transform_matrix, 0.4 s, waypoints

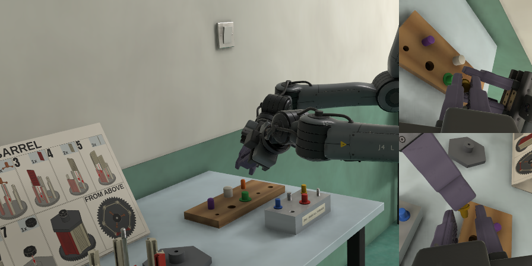R 497 -46 134, 32 77 -55, 92 -11 37, 27. L 489 -17 156, 58 -62 -52, -17 -73 67, 11. Base. Camera 289 1142 490, 26 -94 -21, -97 -25 -7
right matrix: -0.228 0.921 0.316 0.497 0.625 -0.111 0.773 -0.046 0.747 0.374 -0.550 0.134; gripper: 0.027
left matrix: 0.793 -0.172 0.584 0.489 0.299 -0.725 -0.620 -0.017 0.531 0.667 -0.524 0.156; gripper: 0.011
base: 0.000 0.000 0.000

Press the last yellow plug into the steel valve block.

right matrix: -0.196 0.925 0.325 0.499 0.635 -0.133 0.761 -0.068 0.748 0.356 -0.561 0.126
left matrix: 0.792 -0.182 0.582 0.483 0.263 -0.759 -0.595 -0.010 0.550 0.625 -0.554 0.159; gripper: 0.000
